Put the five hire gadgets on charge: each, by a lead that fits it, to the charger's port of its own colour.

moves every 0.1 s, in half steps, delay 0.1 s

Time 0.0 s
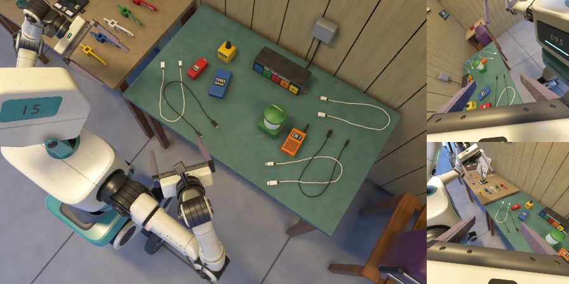C570 R467728326472558577596509528128e492759247 L414734398571560464434540437128e324753438

hold
B500500498
B500500494
B500500488
B500500482
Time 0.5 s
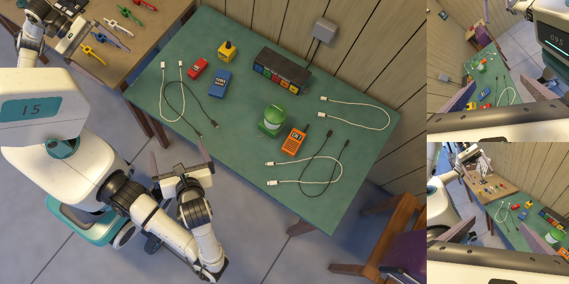C570 R467728325473558577596509527128e492759246 L415734397570560463433540438128e325753438

B500500476
B500500471
R500500498 B500500465
B500500460
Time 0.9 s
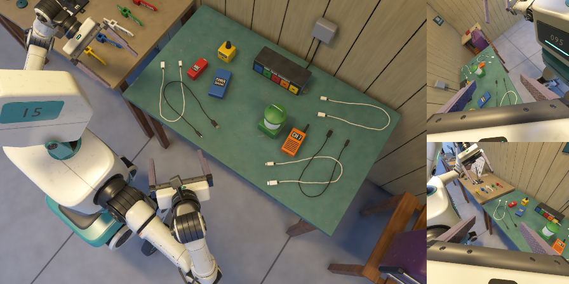C570 R468728318479558579598509519128e487759238 L422734394567560457428540443128e334753441

L502500498 B500500454
B500500449
B500500445
B500500441
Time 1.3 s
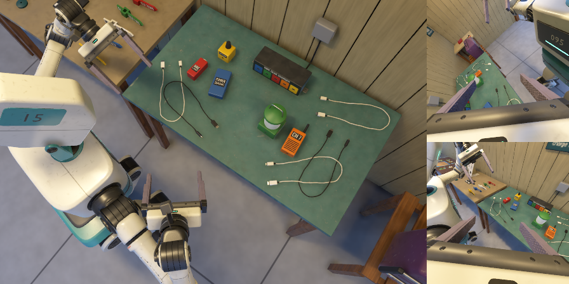C570 R467728304491558581599509505128e474759223 L433734386560560448420540455128e352753446

B500500437
B500500433
B500500430
B500500427
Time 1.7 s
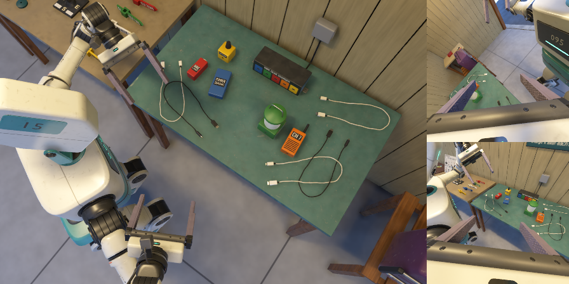C570 R462728285507558581598509485128e454759205 L445734372548560437413540471128e377753447

B500500424
B500500421
B500500420
B500500419
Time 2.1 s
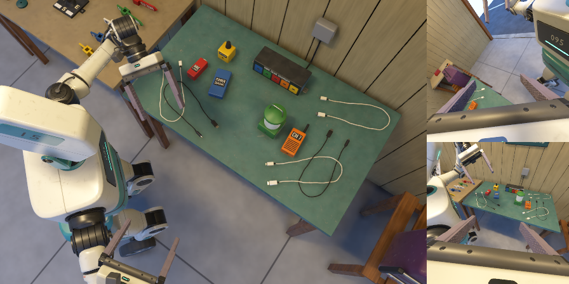C570 R452728265527558577592509462128e426759189 L457734354532560427409540493128e408753443

R498500500 B500500417
B500500416
B500500417
B500500418
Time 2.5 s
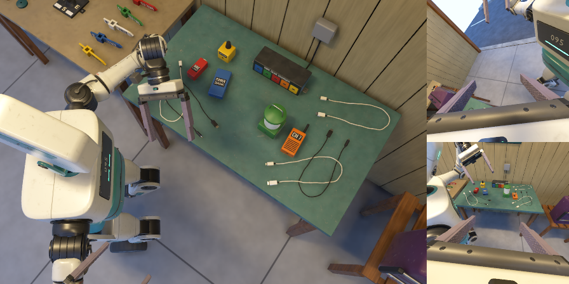C570 R436728246546558568579509439128e392759180 L464734331512560421410540517128e439753430

B500500418
B500500419
B500500420
B500500422
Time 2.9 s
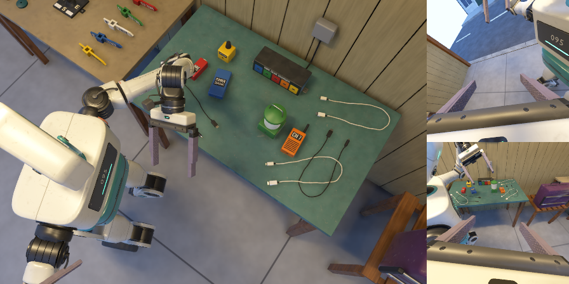C570 R417728233561558554561509421128e357759180 L464734308492560421417540539128e466753410

B500500425
B500500428
B500500431
B500500434
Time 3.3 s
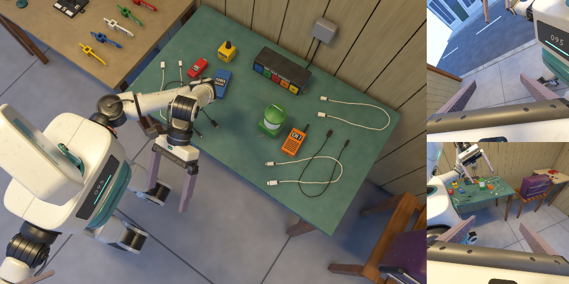C570 R396728225572558539541509409128e325759187 L460734287474560425428540557128e485753385

B500500438
B500500442
R502500500 B500500447
B500500452
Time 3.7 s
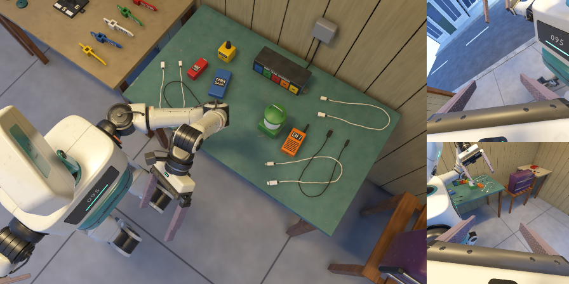C570 R379728222578558524524509403128e301759199 L453734271460560431440540569128e496753362

B500500457
B500500461
B500500467
B500500473
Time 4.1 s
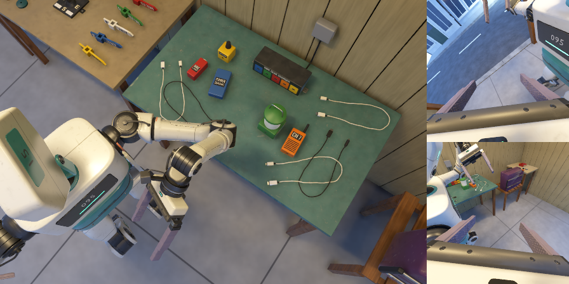C570 R367728223580558514511509401128e286759210 L446734261452560437450540577128e502753345

L502500502 B500500478
B500500484
R502500498 B500500490
hold
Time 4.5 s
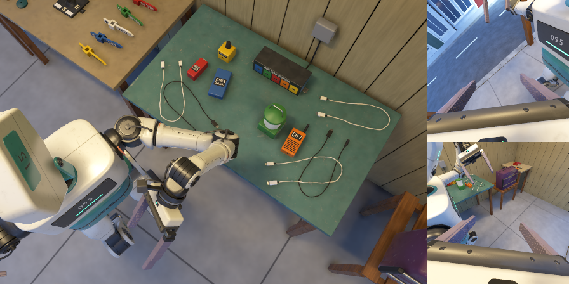C570 R361728223581558509505509401128e278759217 L443734257448560440454540580128e503753336

B501500502
B504500509
R500500500 B506500516
B509500523
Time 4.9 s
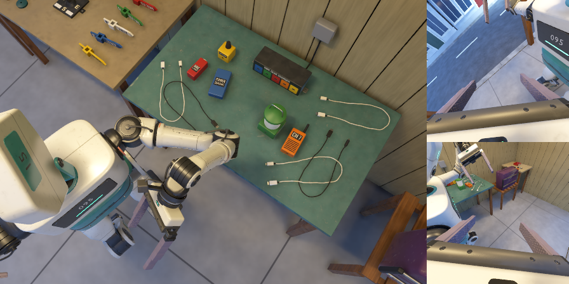C570 R363728222581558510506509401128e279759216 L444734258449560439453540579128e504753336

B512500529
R502500500 L502500500 B514501535
B517501541
B519501547
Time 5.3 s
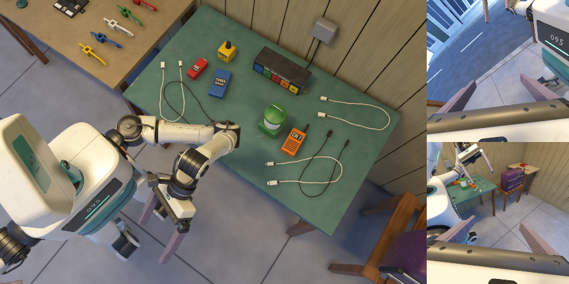C570 R376728218580558518516509402128e292759204 L454734261455560434446540574128e505753344

B521501552
B523501557
B525501562
B527502566
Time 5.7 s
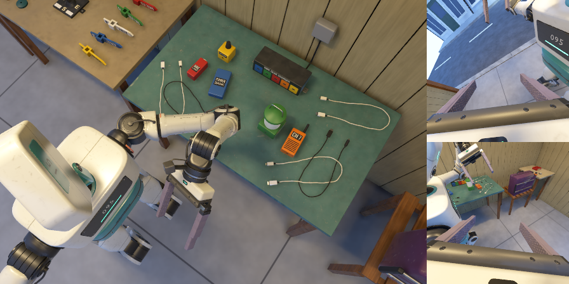C570 R400728213575558531532509406128e317759186 L469734268467560428434540564128e506753358

R502500500 B528502570
L502500502 B529502573
B530502576
B532502578
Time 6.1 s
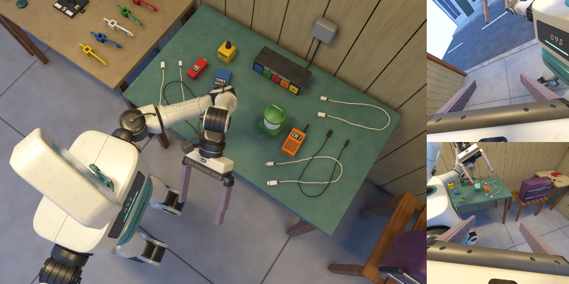C570 R432728213567558547552509415128e356758169 L487734282483560422422540548128e503753377

B532502580
B533503582
B533503583
B533502582
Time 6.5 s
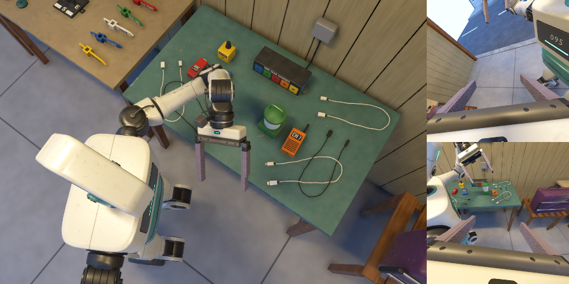C570 R467728221553558562572509431128e404758160 L503734302503560420412540527128e494753398

B533502581
B532503581
B532503580
B531502577
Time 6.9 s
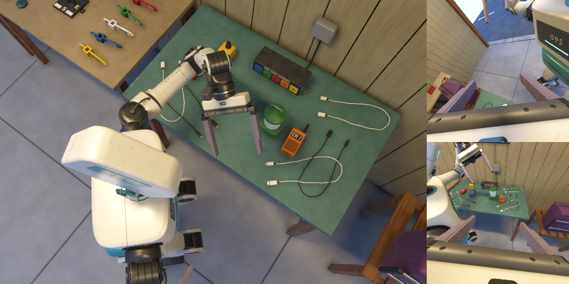C570 R499728238535558574587509451128e453758163 L513734326523560424408540504128e481753416

B530502574
B529502571
B527502568
B525501564
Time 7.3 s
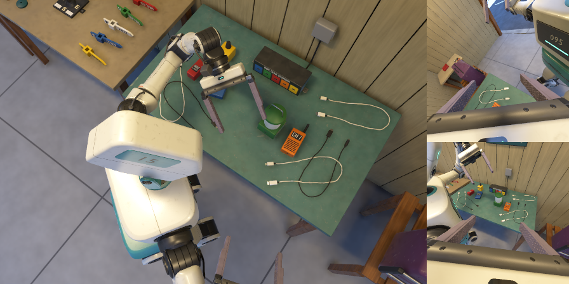C570 R523728260518558580596509472128e497758177 L517734348540560431410540483128e465753430

B524501559
B522501554
B520501549
B517501544
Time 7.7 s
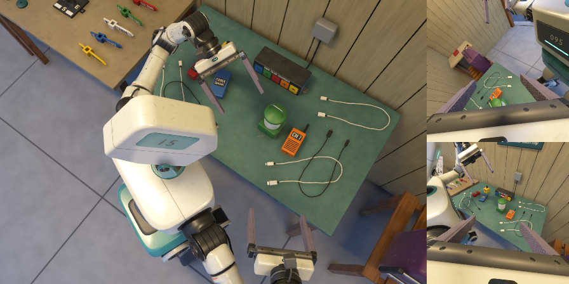C570 R539728280503558581599509490128e529758195 L517734367552560439414540467128e450753437

L500500498 B515501538
L500500498 B513500532
R500500498 B510500525
B507500518
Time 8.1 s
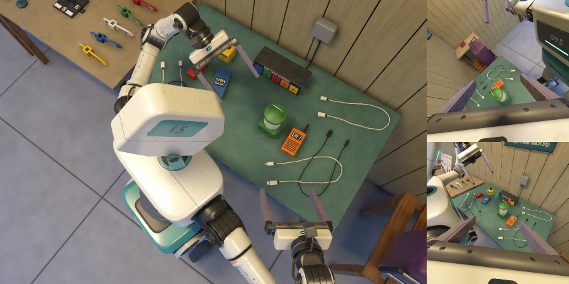C570 R546728295494558581600509501128e547758209 L515734378558560445419540458128e440753441

B505500512
R498500498 L500500498
B500500505
B500500513
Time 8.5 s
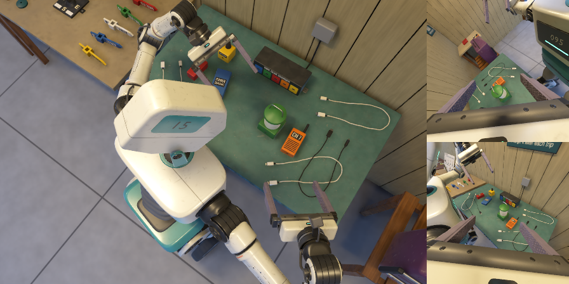C570 R548728298492558581600509504128e553759215 L514734380560560447420540455128e437753441

B500500525
R501500504 L499500504 B500500536
B500500545
B500500554
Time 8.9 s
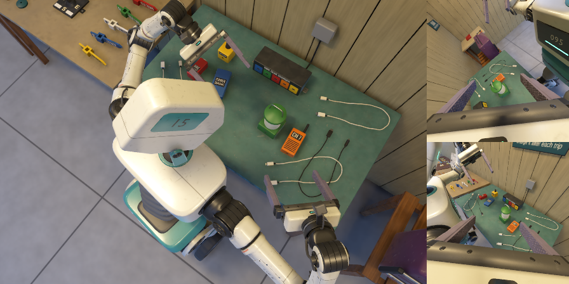C570 R549728306485558580599509513128e559759222 L508734385564560453424540448128e428753440

B500500561
B500500567
B500500572
B500500575
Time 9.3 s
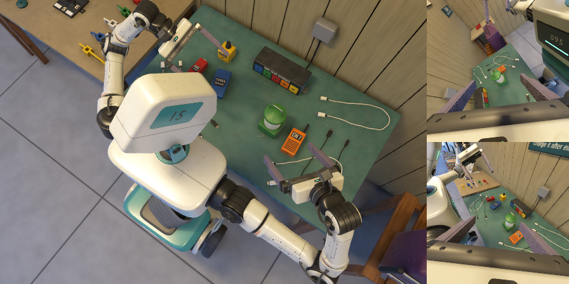C570 R548728325469558576594509532128e574759243 L492734394572560466436540435128e404753433

B500500576
B500500576
L498500500 B500500575
B500500571
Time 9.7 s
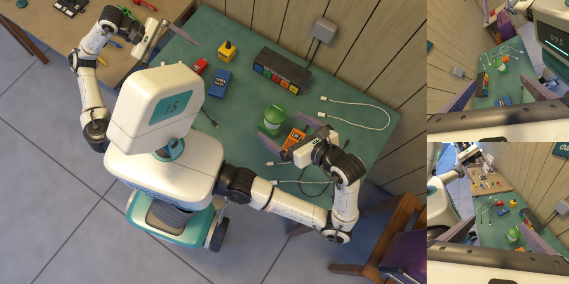C570 R542728346452558566584509553128e587759273 L472734401578560484453540421128e377753417

L500500500 B500500565
R500500500 B500500559
B500500551
B500500542
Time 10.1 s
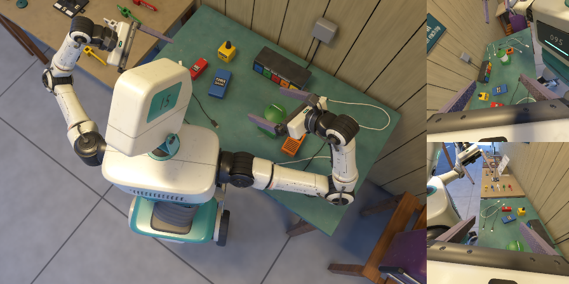C570 R533728363440558555572509568128e592758300 L454734402580560500469540414128e357753399

L502500500 B500500533
B500500522
R502500498 B500500511
L502500498
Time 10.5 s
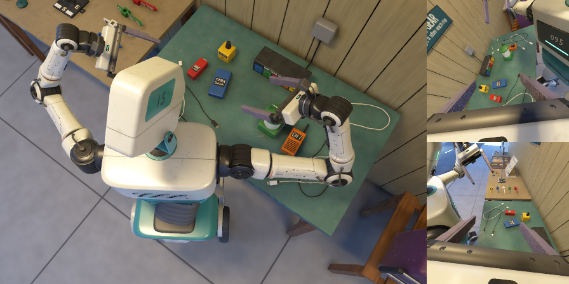C570 R528728370436558550566509575128e592758315 L446734402580560507477540411128e348753388

hold
hold
hold
R499518506503498503460
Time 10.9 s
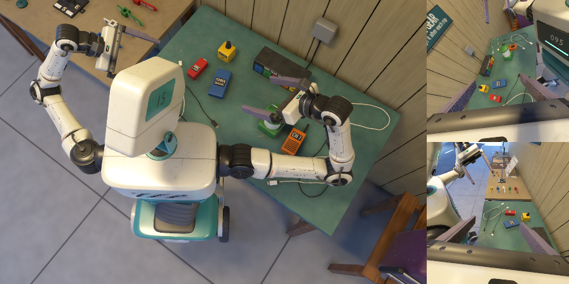C570 R529728370436558550566509575128e592759316 L446734402579560507477540411128e348753388

R497538514509496506460
R495562521516492510460
R492582529519488514500
R481588533520482519460
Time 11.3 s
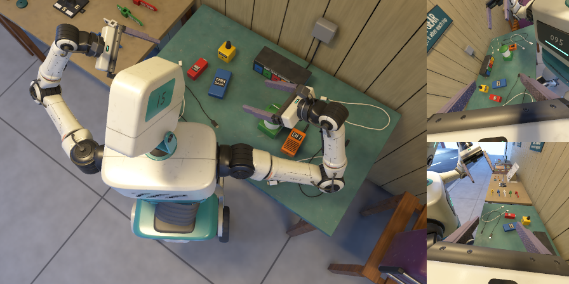C570 R528739373430549552562505578096e589771313 L446734402579560507477540411128e348753388

R468584534520478519460e437606470
R453568535514476519460
R441550536508474518500
R428528540501472515500
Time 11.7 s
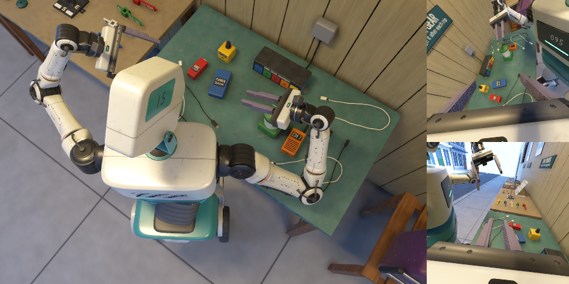C570 R519756381415531543546503589027e577794307 L446734402579560507477540411128e348753388

R417506541495470511500
R420490538491474504500
R427482535486478497500
R440482530487484495500e553382557
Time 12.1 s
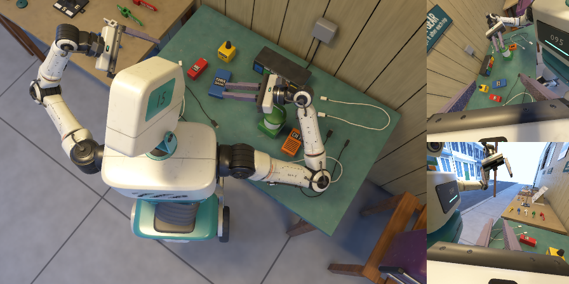C570 R501757390406526522525510596027e582788317 L446734402579560507477540411128e348753388

R463486521493492496500e534398530
R479488514495496497500
R479490510495496497500e515428516
R483492513497498495500e509440516
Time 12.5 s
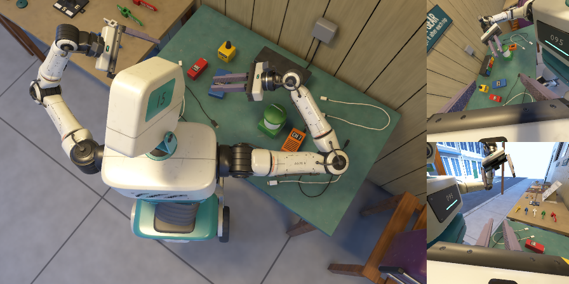C570 R493754394406530512518515597027e591765325 L446734402579560507477540411128e348753388

R489492514497498497500e500482527
R487492512495498497500e490526547
R481494510495496497500
R479494510495496495500
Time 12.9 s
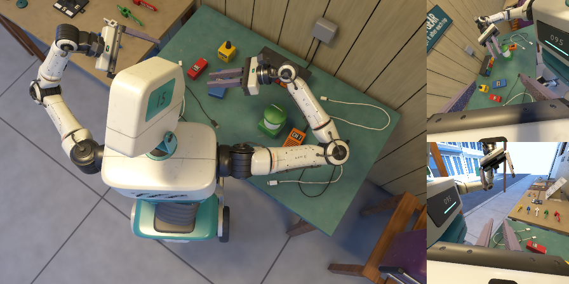C570 R490752396406533509516518597027e591761332 L446734402579560507477540411128e348753388

R475492513495494493500
R463490521492492488500
R451488526488490481500
R447490529487490477500
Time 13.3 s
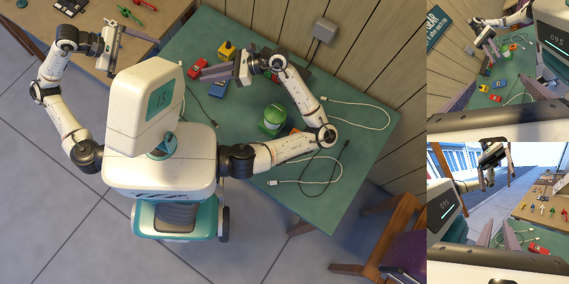C570 R483751400409541501512523597027e586767349 L446734402579560507477540411128e348753388

R447496529488490471500
R453506529491494465500
R461518528492498463500
R472528525493500466500
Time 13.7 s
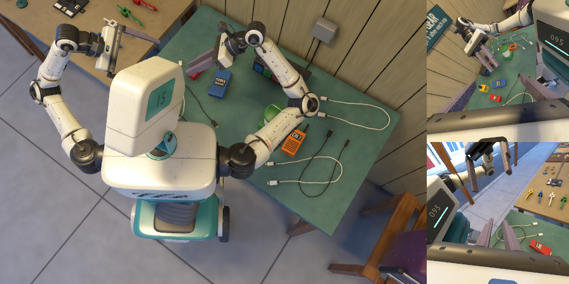C570 R471751406421561491511529595027e571760374 L446734402579560507477540411128e348753388

R481538520496502464500
R493548515496506464500
R500554510496508464500
R509560506497510465500
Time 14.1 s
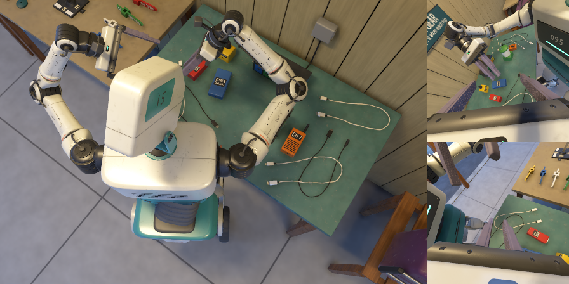C570 R468760410441580489522530593027e560751385 L446734402579560507477540411128e348753388

R516566501497512465500
R522570495497514467500
R524572491497516469500
R530574484497518469500
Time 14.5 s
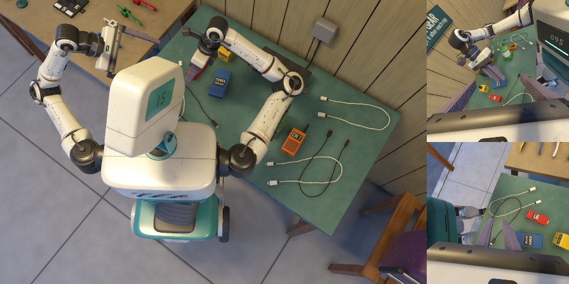C570 R472775410463592491538524589027e557748387 L446734402579560507477540411128e348753388

R534576477497520469500
R537574471497520469500
R538574467496520471500e505498497
R537574463494522470500e507490497
